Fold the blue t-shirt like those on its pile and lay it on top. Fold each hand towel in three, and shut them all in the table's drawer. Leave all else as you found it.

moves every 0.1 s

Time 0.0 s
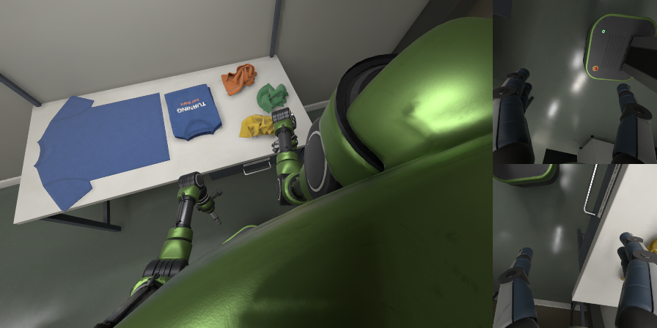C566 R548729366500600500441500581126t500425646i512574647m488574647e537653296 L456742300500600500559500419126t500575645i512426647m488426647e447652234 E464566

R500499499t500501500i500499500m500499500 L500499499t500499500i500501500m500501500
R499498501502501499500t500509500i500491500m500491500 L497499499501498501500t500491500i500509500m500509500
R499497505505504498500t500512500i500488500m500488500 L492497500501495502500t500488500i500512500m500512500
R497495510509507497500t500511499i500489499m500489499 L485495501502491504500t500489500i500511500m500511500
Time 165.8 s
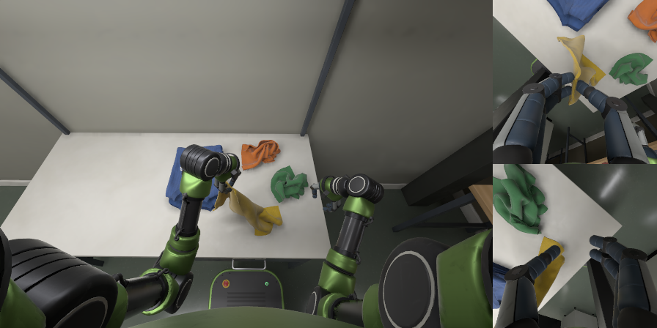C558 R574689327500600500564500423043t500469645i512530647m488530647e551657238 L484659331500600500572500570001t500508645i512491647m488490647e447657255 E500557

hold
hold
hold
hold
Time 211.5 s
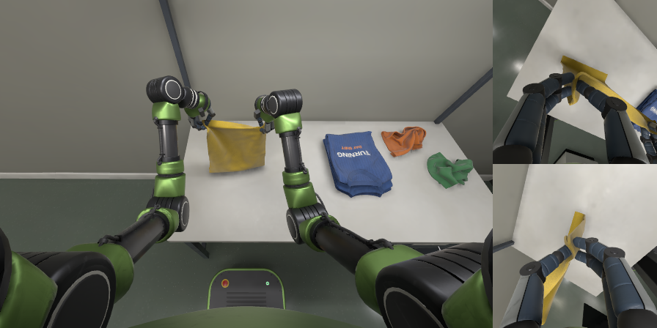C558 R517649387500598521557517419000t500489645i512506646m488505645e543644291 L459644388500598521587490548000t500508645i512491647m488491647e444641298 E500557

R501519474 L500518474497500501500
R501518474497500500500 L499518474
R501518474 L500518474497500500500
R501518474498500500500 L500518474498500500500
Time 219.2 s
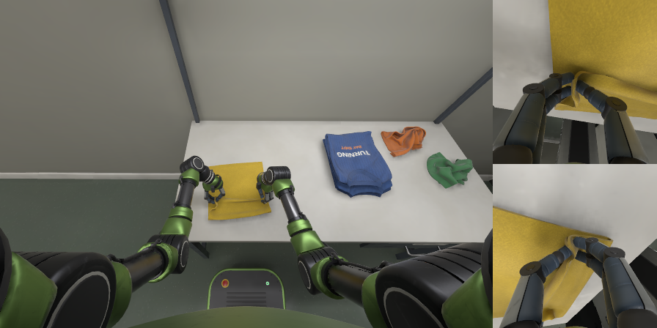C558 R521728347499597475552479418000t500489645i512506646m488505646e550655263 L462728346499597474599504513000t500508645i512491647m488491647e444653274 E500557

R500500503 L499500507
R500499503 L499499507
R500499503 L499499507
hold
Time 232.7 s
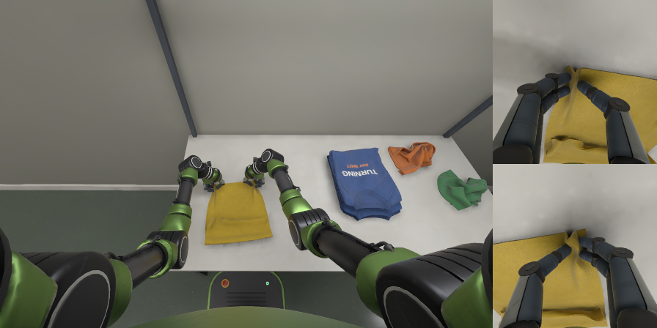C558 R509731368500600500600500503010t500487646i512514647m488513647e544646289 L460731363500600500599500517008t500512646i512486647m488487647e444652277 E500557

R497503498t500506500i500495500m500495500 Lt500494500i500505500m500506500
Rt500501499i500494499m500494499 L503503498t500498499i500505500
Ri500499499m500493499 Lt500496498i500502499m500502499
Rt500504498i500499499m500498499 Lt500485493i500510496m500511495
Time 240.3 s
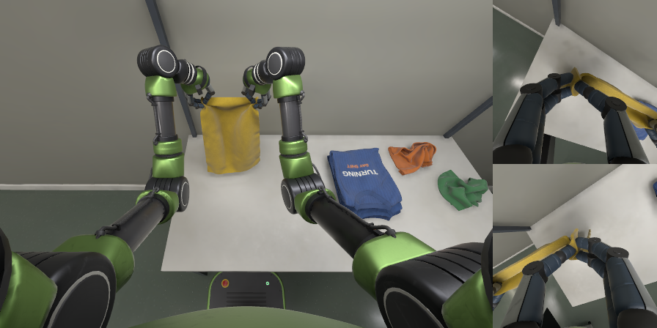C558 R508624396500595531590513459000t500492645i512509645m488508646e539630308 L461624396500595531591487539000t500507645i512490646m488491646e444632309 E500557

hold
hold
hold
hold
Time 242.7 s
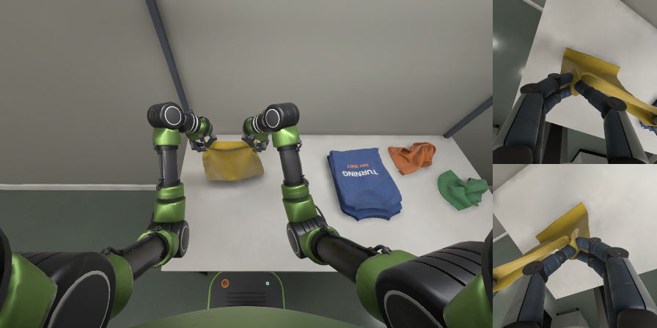C558 R508655368500598517593506464000t500492645i512509645m488508646e543648284 L460655369500598517594494535000t500507645i512490646m488491646e444649283 E500557

R501521473496498500500 L500521472496502500500
R500522473496498500500 L500522473496502500500
R500522473496498500500 L500522473497502501500
R500523473497498500500 L500522473497502501500
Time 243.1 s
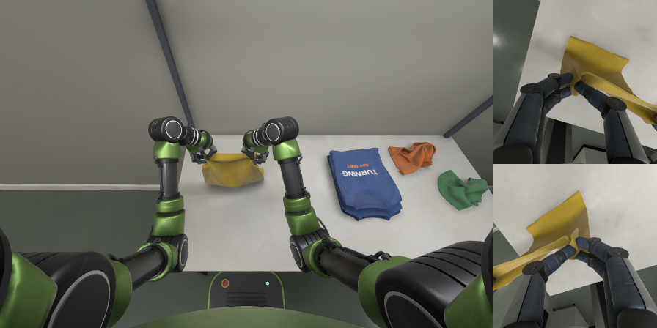C558 R508663360500599513594505466000t500492645i512509645m488508646e545652276 L460663360500599513594495533000t500507645i512490646m488491646e444653274 E500557

R501522473497498499500 L500522472497502501500
R501522473497498499500 L500522473497502500500
R500522473497498500500 L500522473497503500500
R500522473497498500500 L500522473497503500500
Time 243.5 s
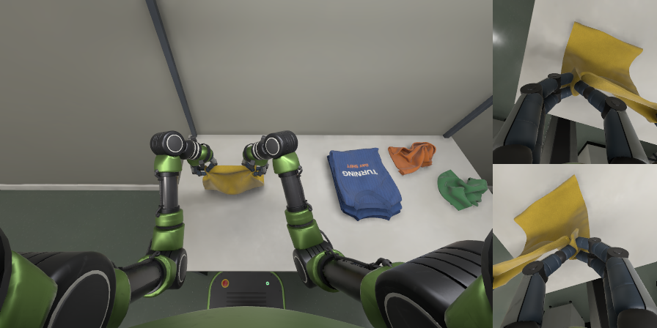C558 R508670351500600510595503468000t500492645i512509645m488508646e547654267 L460670351500599510595497530000t500507645i512490646m488491646e444655265 E500557

R500522473497497500500 L500522473497503500500
R500522473497497500500 L500522473497502500500
R500522473497497500500 L500522473497502500500
R500522473497498500500 L500521474497502501500
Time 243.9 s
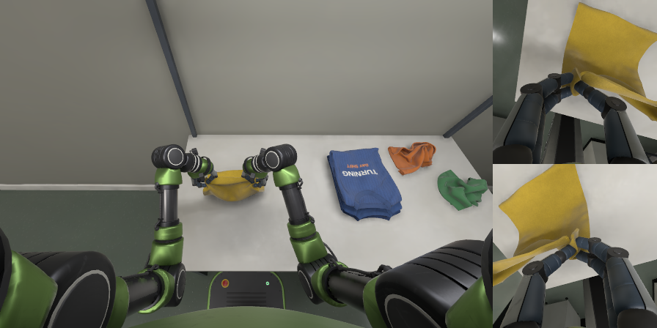C558 R507678342500600507596502471000t500492645i512509645m488508646e550656259 L460678342500600507596498528000t500507645i512490646m488491646e444657255 E500557

R500520476497498500500 L500519476497502501500
R500517479498498500500 L501517479497502500500
R500513484 L501513483498502500500
R501509488499499500500 L500510488
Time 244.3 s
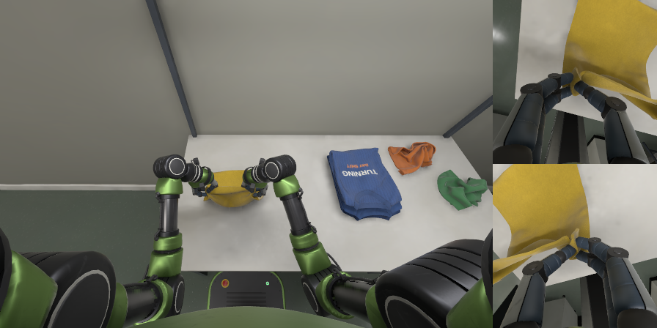C558 R507684336500600504596501473000t500492645i512509645m488507646e552657252 L460684336500600504597499525000t500507645i512490646m488491646e444657248 E500557

R501505492 L500505492
L500502496
hold
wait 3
R500501497 L500501497
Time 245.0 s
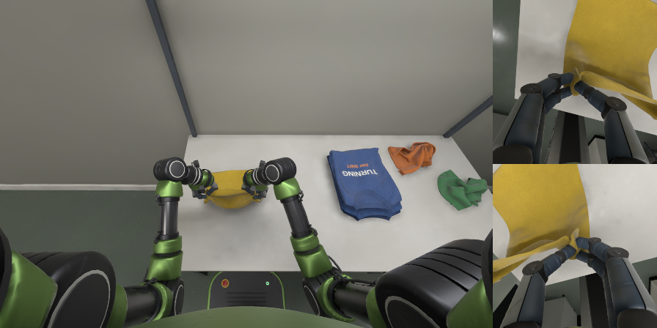C558 R507685334500600504596501473000t500492645i512509645m488507646e552657250 L460685335500600504597499525000t500507645i512490646m488491646e444657246 E500557

R500503495500499500500 L500503494
R501506491 L501506491499501500500
R501509488499498500500 L501509488
R501512485 L502512485499502500500
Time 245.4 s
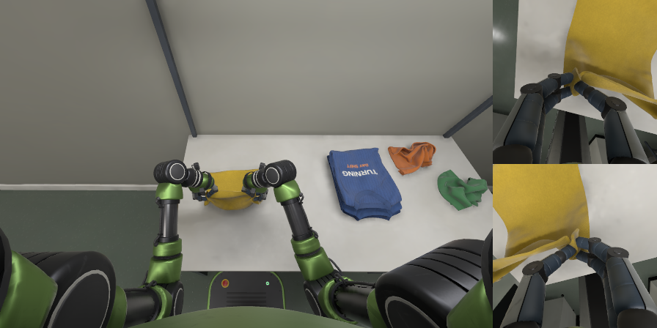C558 R508687332500600503597501474000t500492645i512509645m488507646e553657248 L460687332500600503597499525000t500507645i512490646m488491646e444657244 E500557

R501515482499498500500 L502514482
R502516481 L502515481499503500500
R502516480499497500500 L501516480
R502516480 L501517480499503500500
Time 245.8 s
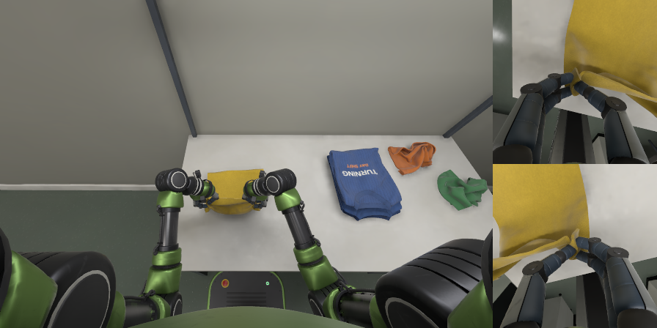C558 R508692326500600502597501476000t500492645i512509645m488507646e555657242 L461692327500600502598499522000t500507645i512490646m488491646e444657238 E500557

R501517481499497500500 L501517480
R501517481499497500500 L502517481499503500500
R501518482499497500500 L502518482499503500500
R501519482499496500500 L501519483499504500500
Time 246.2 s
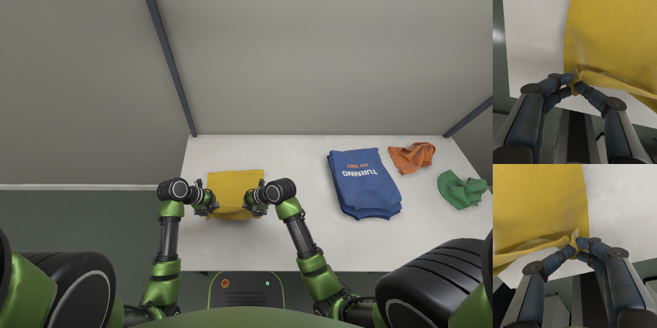C558 R508698320500600501598500479000t500492645i512509645m488507646e558657237 L461698321500600501598500519000t500507645i512490646m488491646e444656232 E500557

R502520483499496500500 L501520483499504500500
R501520485499496500500 L501520484499504500500
R501521486500496500500 L501520486500504500500
R501520493500496500500 L501520493500504500500
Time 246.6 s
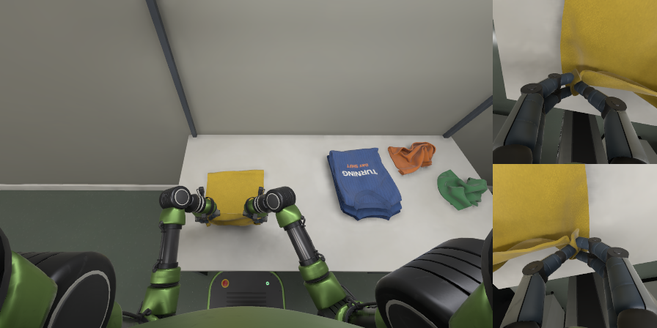C558 R509705315500600500599500484000t500492645i512509645m488507646e559656233 L461705315500600500599500515000t500507645i512490646m488491646e444655227 E500557

R501519500500496500500 L501519500500504500500
R501516510500496500500 L501516510500504500500
R500512518 L500512518
R500509523500498500500 L500509523
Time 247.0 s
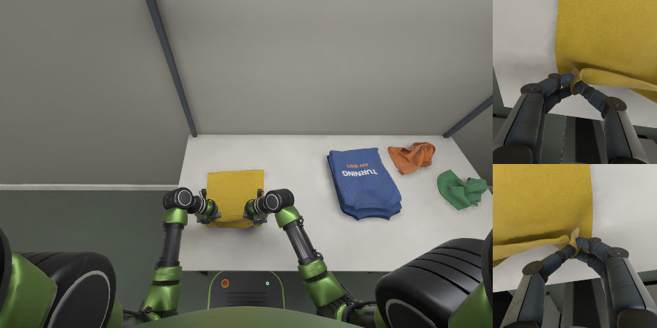C558 R509711317500600500599500488000t500492645i512509645m488507646e558657235 L461711318500600500599500510000t500507645i512490646m488491646e444656230 E500557

R501507524 L500508524500501500500
R500507523500499500500 L500507523
R500508522 L500508523500502500500
R500510521500498500500 L500509522
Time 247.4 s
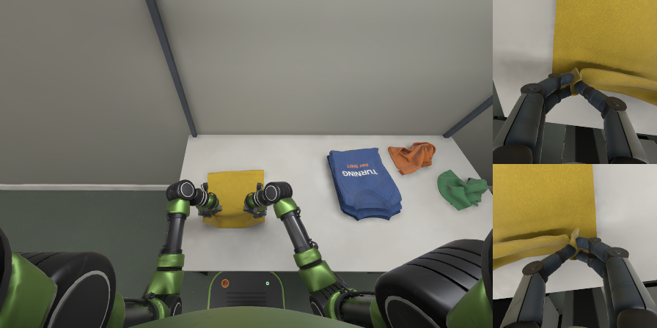C558 R509714325500600500599500489000t500492645i512509645m488507646e555657242 L461714326500600499600500509000t500507645i512490646m488491646e444657238 E500557

R501511521 L501511521501502500500
R501512521501498500500 L501512520501502500500
R501514520501498500500 L501514519
R500515519501498500500 L500515519500502500500
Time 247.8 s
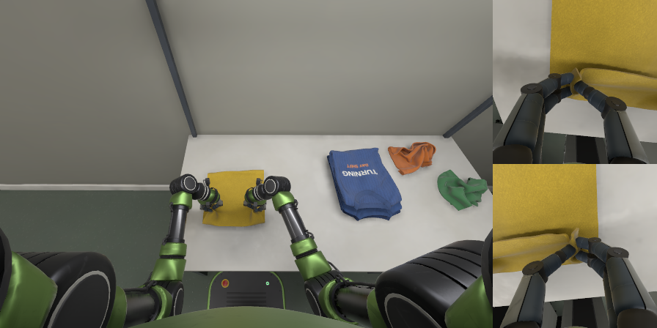C558 R509718332500600500600500491000t500492645i512509645m488507646e553657249 L462717332500600500600500507000t500507645i512490646m488491646e444657246 E500557

R500516518500498500500 L500515519500502500500
R500516518500498500500 L500516518
R500516518500498500500 L500516517501502500500
R500515516 L500515516
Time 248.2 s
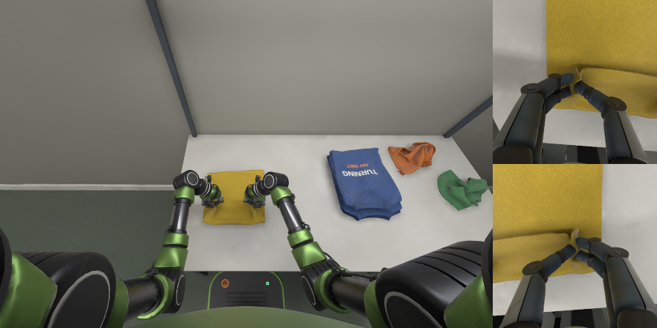C558 R509724339500600500600500494000t500492645i512509645m488507646e551657256 L462724339500600500600500504000t500507645i512490646m488491646e444657253 E500557

R500512513 L500513513
R501510509500499500500 L500509510500501500500
R501507507 L500507506
hold
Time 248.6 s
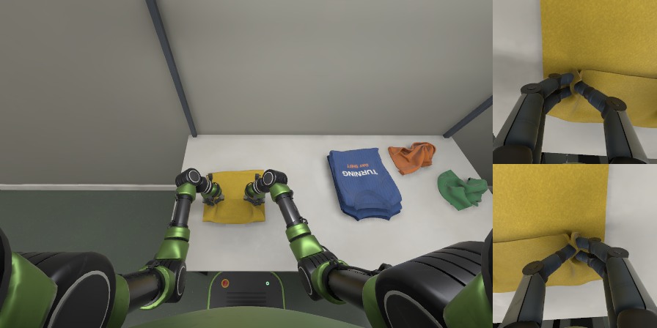C558 R509728343500600500600500495000t500492645i512509645m488507646e550656261 L462728343500600500600500503000t500507645i512490646m488491646e444656258 E500557

R500501501501499500500 L500502501
hold
hold
hold
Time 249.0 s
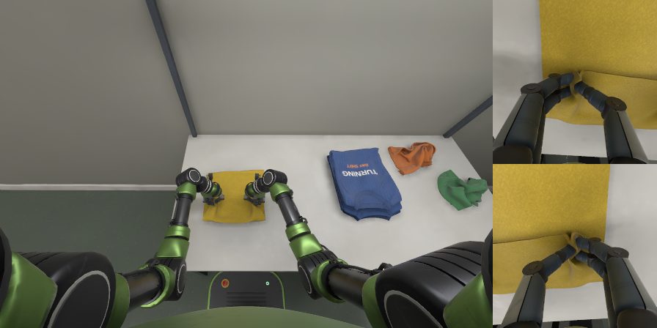C558 R509728344500600500600500496000t500492645i512509645m488507646e550656261 L462728344500600500600500503000t500507645i512490646m488491646e444656259 E500557

R500500501 L500499501
R500499504 L500499503
R500499507 L500499507
R500499509 L500499509
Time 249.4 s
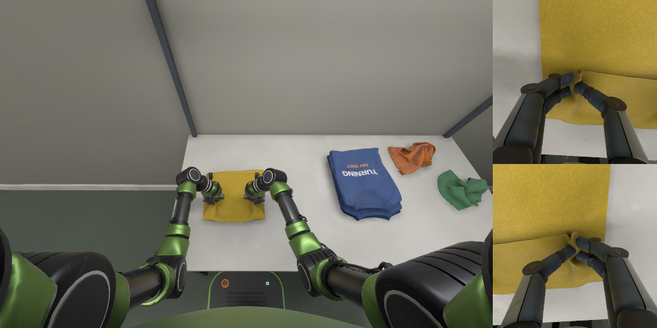C558 R509728345500600500600500496000t500492645i512509645m488507646e550656262 L461728346500600500600500503000t500507645i512490646m488491646e444656260 E500557

R500499510 L501499511
R500499511 L501499511
R500501510 L501501510500501500500
R501504508500499500500 L500503508501502500500
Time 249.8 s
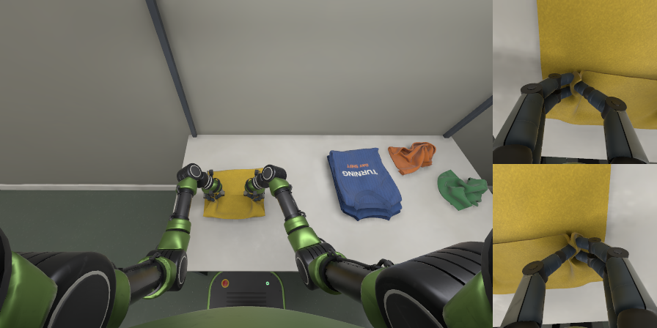C558 R509728349500600500600500496000t500492645i512509645m488507646e549655266 L462728349500600500600500503000t500507645i512491646m488491646e444655264 E500557

R501505506 L500505505
R500505504 L500505503
R500503501500499500500
L500502500
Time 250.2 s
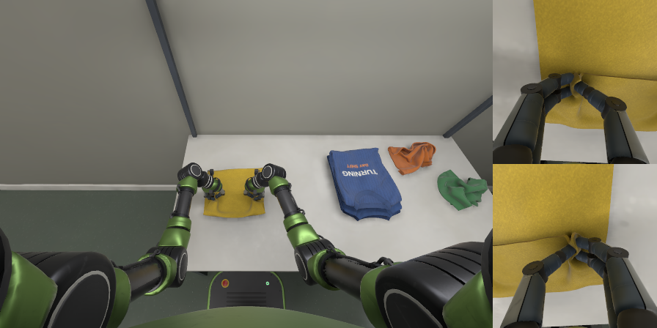C558 R509730351500600500600500497000t500492645i512509645m488507646e548654269 L462730351500600500600500501000t500507645i512490646m488491646e444655266 E500557

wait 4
Rt500523486i500483492m500484492 Lt500477485i500518491m500518491
Rt500506495i500498497m500499497 Lt500494495i500503497m500504497
Rt500485500i500514500m500515500 Lt500515500i500487500m500486500
Rt500478501i500519501m500521501 Lt500523501i500481501m500480501
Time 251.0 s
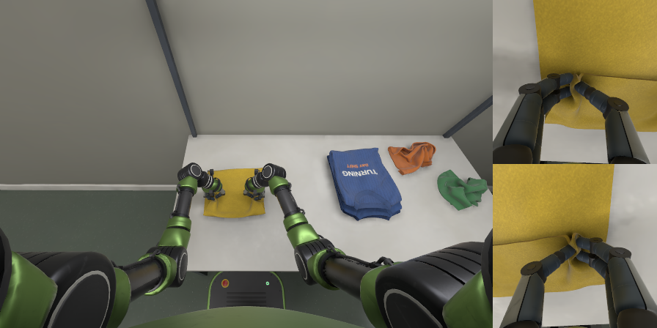C558 R509730351500600500600500497004t500490643i512512644m488510644e548654269 L462730351500600500600500501004t500509643i512488645m488488645e444655266 E500557

Rt500476502i500521502m500522502 Lt500525502i500481502m500479502
Rt500481501i500512501 Lt500520501i500489501m500489501
R500500499t500487500i500504500m500504500 Lt500514500i500496500m500497500
hold
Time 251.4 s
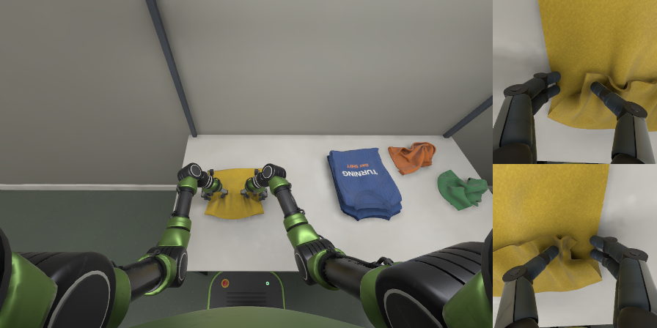C558 R509730350500600500600500497048t500465645i512530646m488531646e548654268 L462730351500600500600500501046t500534645i512471647m488471646e444655266 E500557

R501500499t500504500i500497500m500496500 L500500500t500498500i500503499m500502499
R502500499t500518497i500490498m500490498 L498500500t500486499i500508499m500507499
R503500499t500528492i500482495m500483495 L497500500t500476495i500515496m500514497
R504500499t500526491i500482495m500482495 L496500499t500474492i500518495m500517495
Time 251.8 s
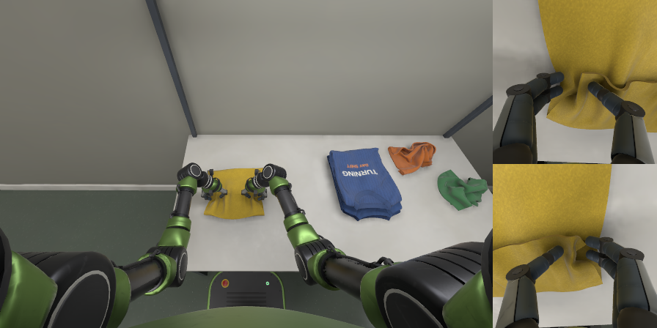C558 R510730350500600500600500497024t500480642i512521644m488521644e548654268 L461730351501600500600499501029t500524643i512479645m488477645e444655266 E500557

R504499499t500513497i500489498m500489498 L497500499t500485496i500512497m500512497
R504499499t500500502i500497501m500497501 L497499499t500497501i500504500m500505500
R504499499t500496504i500501502m500501502 L496499499t500503503i500500502m500500502
R504500499t500496504i500501502m500502502 L496499499t500504503i500499502m500499502
